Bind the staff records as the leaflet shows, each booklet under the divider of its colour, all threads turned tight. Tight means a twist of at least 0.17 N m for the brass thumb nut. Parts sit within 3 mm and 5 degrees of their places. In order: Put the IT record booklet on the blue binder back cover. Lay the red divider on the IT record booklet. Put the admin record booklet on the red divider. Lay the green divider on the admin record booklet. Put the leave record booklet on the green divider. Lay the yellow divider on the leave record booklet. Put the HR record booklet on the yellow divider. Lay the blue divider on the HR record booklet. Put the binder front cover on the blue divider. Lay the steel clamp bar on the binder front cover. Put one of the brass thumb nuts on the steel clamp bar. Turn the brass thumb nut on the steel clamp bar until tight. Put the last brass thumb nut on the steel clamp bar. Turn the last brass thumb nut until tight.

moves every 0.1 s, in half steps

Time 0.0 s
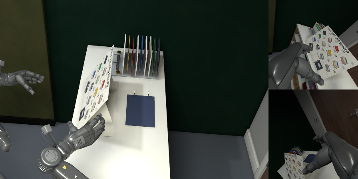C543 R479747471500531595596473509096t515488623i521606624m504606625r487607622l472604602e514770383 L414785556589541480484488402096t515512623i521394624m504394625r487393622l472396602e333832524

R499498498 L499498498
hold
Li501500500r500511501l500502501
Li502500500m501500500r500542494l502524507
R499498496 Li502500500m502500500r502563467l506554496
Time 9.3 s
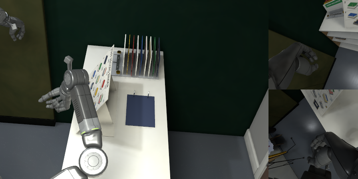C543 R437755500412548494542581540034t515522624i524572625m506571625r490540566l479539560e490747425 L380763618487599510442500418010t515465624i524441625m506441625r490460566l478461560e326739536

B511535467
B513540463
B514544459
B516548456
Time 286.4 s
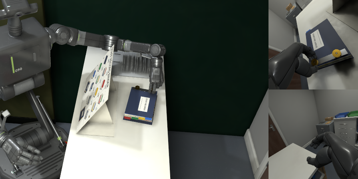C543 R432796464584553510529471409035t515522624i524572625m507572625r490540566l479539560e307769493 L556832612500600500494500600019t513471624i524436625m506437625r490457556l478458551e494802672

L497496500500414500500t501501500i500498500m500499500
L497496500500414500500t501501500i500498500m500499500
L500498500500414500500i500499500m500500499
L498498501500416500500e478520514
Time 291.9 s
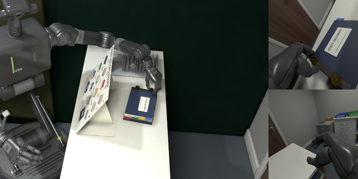C543 R432796464584553510529471409035t515522624i524572625m507572625r490540566l479539560e307770493 L556832612500600501418499558026t514474624i524433626m506433625r490458558l478459553e487804683

L497498500500412500500r500501503l501502505
L500496500499440498500r500500502
L501496502502472499500r500500502
L500498503500494500500r500500502l500500502
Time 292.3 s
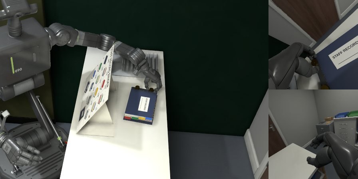C543 R431796464584553510529471409035t515522624i524572625m507572625r490540566l479539560e307770493 L556832612500600501402500520026t514474624i524433626m507433625r490459563l479461558e488806679

Lr500500502
Lr500500502
Lr500500502
Lt501494500i500506500m500505500r500501502l500500501
L500498500
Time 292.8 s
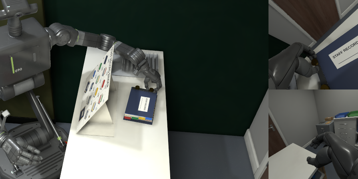C543 R432796464584553510529471409035t515522624i524572625m507572625r490540566l479539560e307770493 L556832612500600500402500520024t515473624i524434626m507434625r490459566l478461559e488806679

L500498500500510500500i500505500m500505500
L500498500500524500500t501494498i499503498m500503498r500500499l501500499
L500498500500544500500t501485495i499506497m499506497r500500497l501500497
L500498500500562500500t501480493i499508497m499508496
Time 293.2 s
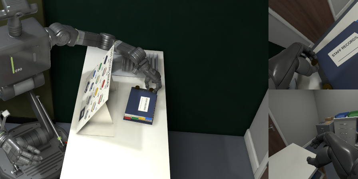C543 R431796464584553510529471409035t515522624i524572625m507572625r490540566l479539560e307770493 L556832612500600501406500533017t516470624i524438625m506437625r490460565l479461558e487805681

L500496500500570500500t500485495i499505499m500506498r500500497l501500497
L500496500499570498500t500480493i499508498m500508497r500500497
L500496500499568498500t501478492i498509497m500510496r500500497l500500498
L500496500499568498500t501476491i498511496m499511495r500500497l500500498
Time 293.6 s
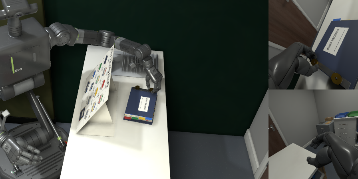C543 R431796464584553510529471409035t515522624i524572625m507572625r490540566l479539560e307770493 L556832612500600500430500572016t516469624i524439625m506437625r490460561l479461555e487802684

L500496500500568500500t500477491i498510496r500500497l500500498
L500496500500568500500t500478492i499509497m500510496r500499497l500499498
L500496500500566500500m500509496l500499498
L499496498500564500500
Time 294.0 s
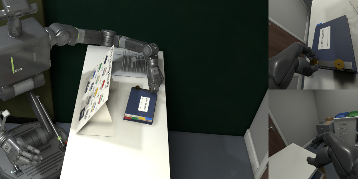C543 R431796464584553510529471409035t515522624i524572625m507572625r490540566l479539560e307770493 L556832612500600500468500595016t516468624i524439625m506437625r490460558l479460553e491799681

L499496498500560500500t499480492i498508497m500509496r499499499l500499499
L499496498500558500500t499481493m500508496l500499499
L499496498500560500500r500499499
L499496498500562500500t498481493r500499499
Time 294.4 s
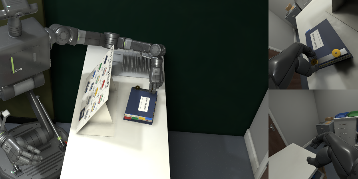C543 R432796464584553510529471409035t515522624i524572625m507572625r490540566l479539560e307770493 L556832612501600500507500600016t516468624i524438625m505437624r490459557l478459551e496798673

L499496498500552500500t499480492m500509496
hold
L496496498500510500500t499478492i498510497m500510496r500499499
Lt499477492m500511496
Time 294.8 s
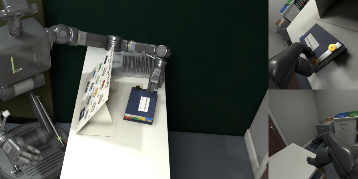C543 R432796464584553510529471409035t515522624i524572625m507572625r490540566l479539560e307770493 L556832612501600500529500596016t515468623i524439625m505437624r490458556l478458551e499798666

Lt499480492i499509497m501510496
L499496498500496500500t500484495i499506498m500508497
L499496498500478500500t500494499i500502500m500503499
L497496500500456500500t501500500i500499500m499500500
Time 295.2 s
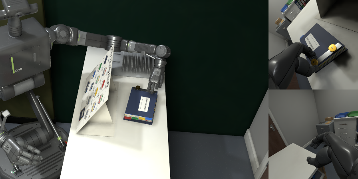C543 R432796464584553510529471409035t515522624i524572625m507572625r490540566l479539560e307770493 L556832612500600500525500597017t514469624i524439625m506437625r490457556l478458551e498798667

L497496500500434500500t501501500i500498500m500499500
L498496501500422500500i499497500m500498500
L498498501500416500500t501501500i499497500m500498500e464502562
L497498500500416500500
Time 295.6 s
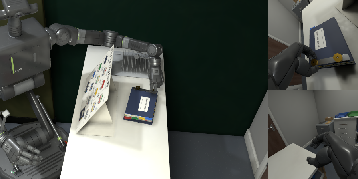C543 R432796464584553510529471409035t515522624i524572625m507572625r490540566l479539560e307770493 L556832612500600500478500598022t514471624i523435625m506434625r490457556l478458551e492798679

L497498500500414500500
L497496500500412500500t500501500r500501502l500501501
L499496498500412500500t500502500i501499500l501502502e487510512
L500498500500412500500l501502502
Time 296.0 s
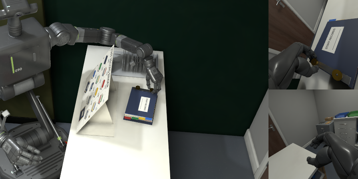C543 R431796464584553510529471409035t515522624i524572625m507572625r490540566l479539560e307770493 L556832612500600501429500570024t515472624i523434625m505433625r490458557l478460552e488799685

L500500500500408500500r500500502l500500502
L500498500500410500500l500500502
L499496498499438498500r500500502
Li500499500m501500500r500500502l501501503
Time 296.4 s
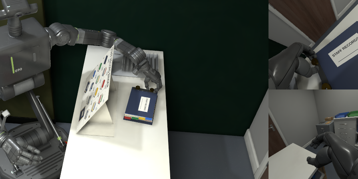C543 R432796464584553510529471409035t515522624i524572625m507572625r490540566l479539560e307770493 L556832612500600500403500522025t515473624i524434625m505433625r490459559l478460554e489801681

L498498501500494500500
Lm500499500r500500502l501501502
Lm500499500r500500502l500500502
Lt500496500i500504500m500505500r500501505l500500503
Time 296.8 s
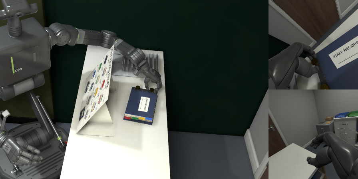C543 R432796464584553510529471409035t515522624i524572625m507572625r490540566l479539560e307770493 L556832612500600500402500520025t515473624i524433625m506433625r490459563l479461558e489801681

L500498500m500505500
L501498502500510500500t500496500m500505500
L500498500500524500500t500501500i499500500m500501499
L498498501500542500500t501489497i499504499m500505498r500500499l500499499
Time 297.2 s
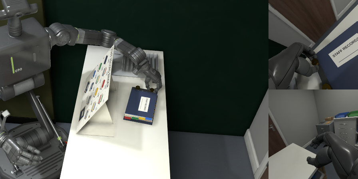C543 R432796464584553510529471409035t515522624i524572625m507572625r490540566l479539560e307770493 L557832612500600501404500529020t515471624i524436625m506436625r490460566l479461560e489801682

L498498501500558500500t502478492i498510497m500510495r500500497l500500497
L500496500500566500500t503471488i498514495m499514494l501500497
L500496500500568500500t501480493i499510497m499511496r500500497l501499497
L500496500499564498500t501482494i499509497m500509496r500500497l501499497
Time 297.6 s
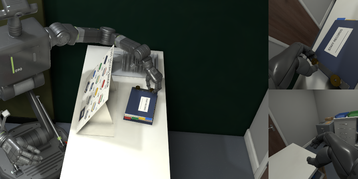C543 R432796464584553510529471409035t515522624i524572625m507572625r490540566l479539560e307770493 L557832612500600501425499566016t516468624i524437625m505438625r490460562l479460556e488798685

L500496500499562498500
L499496498500562500500t500482494m500508497r500500497l500500498
L499496498500562500500t500483494i498508498l500500498
L497496500500562500500i498507498m500508497r499500497l500500498
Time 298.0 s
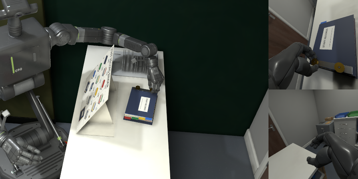C543 R432796464584553510529471409035t515522624i524572625m507572625r490540566l479539560e307770493 L557832612500600500458500591016t515468624i524437625m506437625r491460559l479460553e490796684

L497496500499558498500l500499498
L497496500500556500500
L497496500500554500500t500484495m500508497r500499499l500499499
L497496500500552500500l500499499
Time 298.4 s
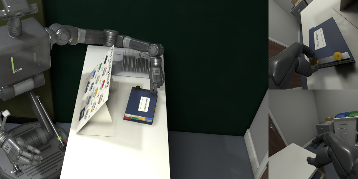C543 R432796464584553510529471409035t515522624i524572625m507572625r490540566l479539560e307770493 L557832612500600500493500600017t515469624i523437625m506437625r490459557l478459551e494797678

L497498500500550500500r500499499
L497498500502552499500t500484495r500499499
L497498500502556499500r500499499
L497496500500546500500
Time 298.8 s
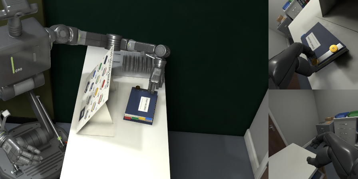C543 R432796464584553510529471409035t515522624i524572625m507572625r490540566l479539560e307770493 L557832612500600500524500597017t515469624i523437625m506437625r490458556l478458551e498797668

L497496500500526500500
hold
hold
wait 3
L496496501
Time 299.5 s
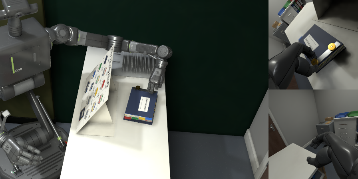C543 R432796464584553510529471409035t515522624i524572625m507572625r490540566l479539560e307770493 L557832612500600500535500594017t515469624i523437625m506437625r490458556l478458551e500796664

hold
hold
L496496501500478500500t500487496i500505498m500506498r500499500
L496496501500456500500t500496499i500502499m500502499
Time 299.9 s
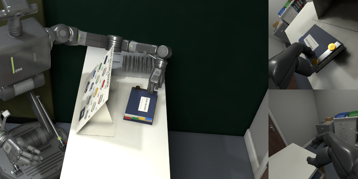C543 R432796464584553510529471409035t515522624i524572625m507572625r490540566l479539560e307770493 L557832612500600500531500595017t514469624i523438625m506437625r490458556l478458551e499796665

L496496501500436500500t500501500i500499500m500499500r500501500
L498494501500430500500i499498500m500499500r500501500
L498496501499428498500t502502500i499498500m500499500
L500496500499432498500t501502500i500498500m500498500
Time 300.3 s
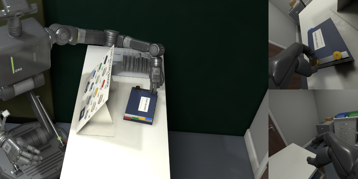C543 R431796464584553510529471409035t515522624i524572625m507572625r490540566l479539560e307770493 L557832612500600500487500599021t514471624i523435625m506435625r490458556l478458551e494796678

L497498500500434500500
L499496498500430500500i500499500m500499500
L497498500500426500500t500501500r500500503l500501503
L499496498500424500500r500501504
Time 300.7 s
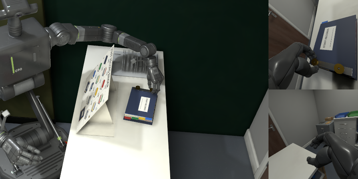C543 R432796464584553510529471409035t515522624i524572625m507572625r490540566l479539560e307770493 L556832612500600501444500583024t514472624i523434625m506433625r490458557l478459551e489794686

L499498498500422500500m500499500l501503504e492506506
L500498500500422500500l501502503
L498498501500418500500i501499501r500500502l501501503
L500496500500420500500t501501501
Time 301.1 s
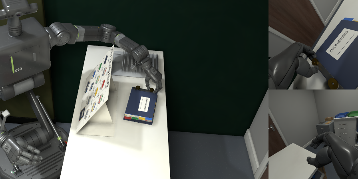C543 R431796464584553510529471409035t515522624i524572625m507572625r490540566l479539560e307769493 L556832612500600501410499544025t514473624i523433625m506432625r490459561l479461556e489794686

L499496498499446498500r500500502l500500502
L499498498499476498500r500500502l500500502
hold
L498498501r500500502l500500502
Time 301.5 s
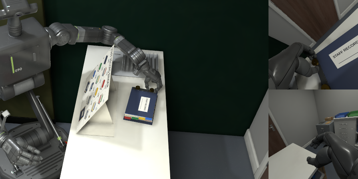C543 R432796464584553510529471409035t515522624i524572625m507572625r490540566l479539560e307769493 L556832612500600500402500522027t515474625i524432626m506432625r490459563l479461558e490795684

Lr500500502
hold
Lr500500501
L500500500
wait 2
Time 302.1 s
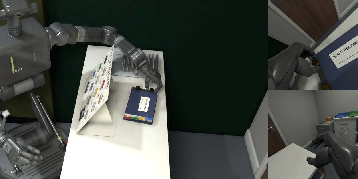C543 R432796464584553510529471409035t515522624i524572625m507572625r490540566l479539560e307769493 L557832612500600501402500522027t515474625i524433626m506432625r490459566l479461560e490795683

hold
hold
Le491544482
Le483588460
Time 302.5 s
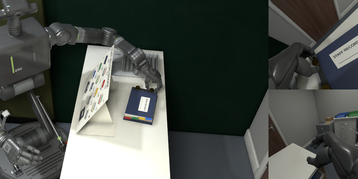C543 R431796464584553510529471409035t515522624i524572625m507572625r490540566l479539560e307769493 L557832612500600500402500522027t515474625i524433626m506432625r490459566l479461560e490797683

Le475612439
Le474606427
Le474594417
L498498501e475584409
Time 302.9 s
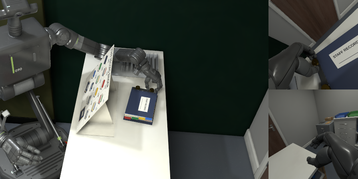C543 R432796464584553510529471409035t515522624i524572625m507572625r490540566l479539560e307769493 L557832612500600500402500522027t515474625i524433626m506432625r490459566l479461560e485818670

Le473572400
Le473560393
Le475548389
L498500501e477538385
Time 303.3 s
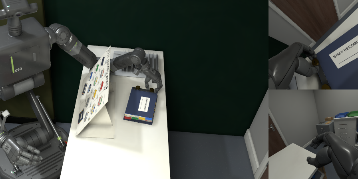C543 R431796464584553510529471409035t515522624i524572625m507572625r490540566l479539560e307769493 L557832612500600500402500522027t515474625i524433626m506432625r490459566l479461560e480830650

Le478526384
L500500503
hold
hold
hold
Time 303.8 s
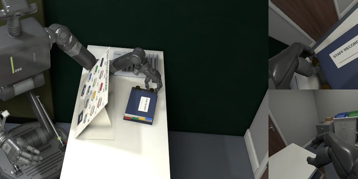C543 R431796464584553510529471409035t515522624i524572625m507572625r490540566l479539560e307769493 L557832612500600501402500522027t515474625i524433626m506432625r490459566l479461560e479831646

hold
hold
Le506492521
L500496500e511480552
Le517468577
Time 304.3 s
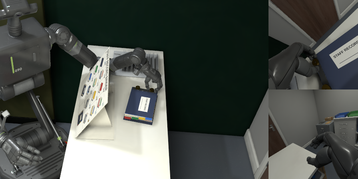C543 R431796464584553510529471409035t515522624i524572625m507572625r490540566l479539560e307769493 L557832612500600501402500522027t515474625i524433626m506432625r490459566l479461560e480830651

Le519458583
Le520454580
Le519446576
Le518440571
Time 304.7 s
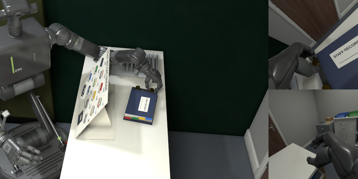C543 R432796464584553510529471409035t515522624i524572625m507572625r490540566l479539560e307770493 L557832612500600501402500522027t515474625i524433626m506432625r490459566l479461560e484821666

Le517442560
hold
hold
hold
hold
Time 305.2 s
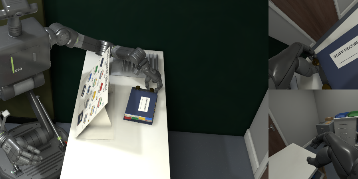C543 R432796464584553510529471409035t515522624i524572625m507572625r490540566l479539560e307769493 L557832612500600500402500522027t515474625i524433626m506432625r490459566l479461560e486814673

Lt500493500i500506500m500505500
L499500498500504500500
L499500498500516500500i500505500m500506500
L499500498500532500500t501493498i499503499m500501499l500500499
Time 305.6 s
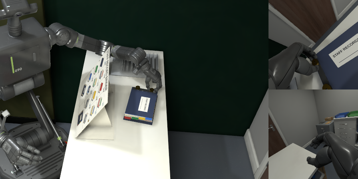C543 R431796464584553510529471409035t515522624i524572625m507572625r490540566l479539560e307769493 L557832612500600501404500528019t515471625i524437626m506437626r490459566l479461560e486814674

L500498500500552500500t501488496i499504498m500502498r500500497l501500497
L500498500500566500500t501492497i499502498m500501498
L500498500499570498500i499503499r500500497l501499497
L500498500499566498500t500489497i499505499m500503499r499500497l500500497
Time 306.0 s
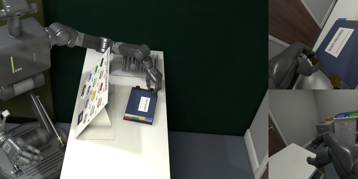C543 R431796464584553510529471409035t515522624i524572625m507572625r490540566l479539560e307769493 L557832612500600500424500565018t516470624i524437625m506437624r491459562l479461556e486811678

L500498500498566501500t501483495i499508498m500506498l500500498
L500496500500566500500t501480493i499510497m500508497r500500497l500500498
L499496498500566500500r500499497l501499498
L499496498499566498500t500483495m500507498l501499498
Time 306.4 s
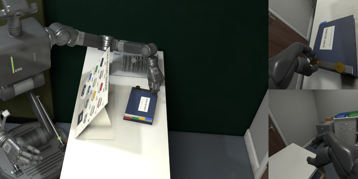C543 R432796464584553510529471409035t515522624i524572625m507572625r490540566l479539560e307769493 L557832612500600500458500591016t516469624i524438625m506437624r490459559l479460553e488807678

L499496498500566500500t500482494i498509497r500499498l500499498
L499496498500566500500t500484495i498508498m500506498r500499498
L499496498500562500500i498507498l500499499
L499496498499560498500t501483495i499508498r500499499l500499499
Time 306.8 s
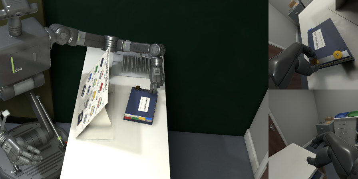C543 R432796464584553510529471409035t515522624i524572625m507572625r490540566l479539560e307769493 L557832612500600500500500600017t515469624i524437625m506437625r490458557l478459551e494803672

L499498498500560500500t501482494i499509497m499507497
L497498500500558500500t501481494r499499499
L497496500500540500500t501482494
Li498508497
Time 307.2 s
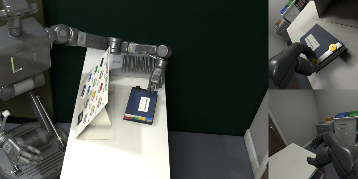C543 R432796464584553510529471409035t515522624i524572625m507572625r490540566l479539560e307769493 L557832612500600499531501595016t515469624i524438625m505438624r490457556l478458551e499799663

L497496500502504499500
hold
Lt500488496i499506498m501503499
L497496500500488500500t500494498i499503499m500502499
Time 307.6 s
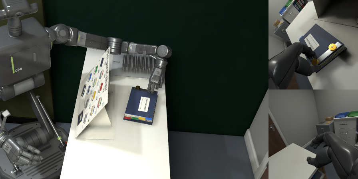C543 R432796464584553510529471409035t515522624i524572625m507572625r490540566l479539560e307769493 L557832612500600500532500595017t515469624i524437625m506437625r489457556l478458551e499799662

L497496500500466500500t500499500i500501500m500501500
L497496500500442500500t500501500i500499500m499499500
L498498501500424500500i500498500m500498500
L498498501500412500500t501501500i500498500m500497500
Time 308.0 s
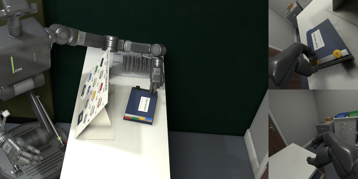C543 R432796464584553510529471409035t515522624i524572625m507572625r490540566l479539560e307769493 L557832612500600500500500600020t514471624i524436625m505437625r489457556l478458551e495802671

L498498501500410500500t501502500i500497500m500497500e459522555
L497496500500410500500i500498500m500499500
L496498498500412500500
L499498498500412500500t500501500r500501504l500501503e478520514
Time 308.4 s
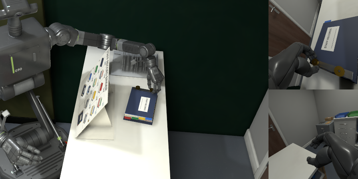C543 R431796464584553510529471409035t515522624i524572625m507572625r490540566l479539560e307770493 L557832612500600500444500583024t515473624i524433625m505434625r489457556l478458551e488805680

L499498498499412498500m501499501
L499498498500412500500r501503504l501502506
L497498500500414500500r500501505
L500498500500412500500m500499500r500501505l500500503
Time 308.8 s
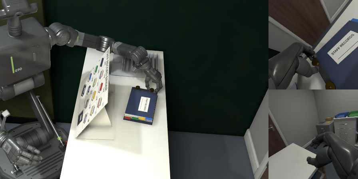C543 R431796464584553510529471409035t515522624i524572625m507572625r490540566l479539560e307769493 L557832612500600500408500539025t515473624i524433625m506433626r490460562l479461557e486809678

L500498500500408500500r500499503l500500502
L500496500500424500500r500500502l500500502
L499496498500456500500r500500502
hold
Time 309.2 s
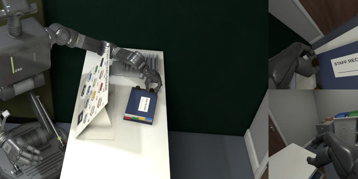C543 R432796464584553510529471409035t515522624i524572625m507572625r490540566l479539560e307769493 L557832612500600500400500490026t515474624i524433625m506433625r490460566l478461559e489812670

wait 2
L498498501
L498498501
hold
L500498503
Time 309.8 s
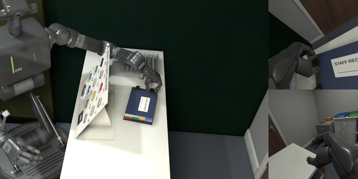C543 R432796464584553510529471409035t515522624i524572625m507572625r490540566l479539560e307769493 L557832612500600500400500490026t515474624i524433625m506432625r490460566l478461559e489812670

hold
hold
hold
L497498500t500497500i499503500m500503500
L497498500500504500500t500495500i499505500m500505500
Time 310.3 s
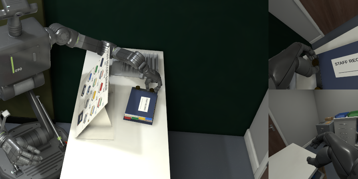C543 R431796464584553510529471409035t515522624i524572625m507572625r490540566l479539560e307769493 L557832612500600500400500491023t515473625i524435625m506434625r490460566l478461559e489812670

L496498498500516500500t500495500i500505500m500505500
L497498500500534500500t500497499i500501499m500501499l501500500
L497498500500554500500t501486496i499505498m500504498r500500498l501500499
L498498501499570498500t502477491i498511496m500509495r500500497l501500497
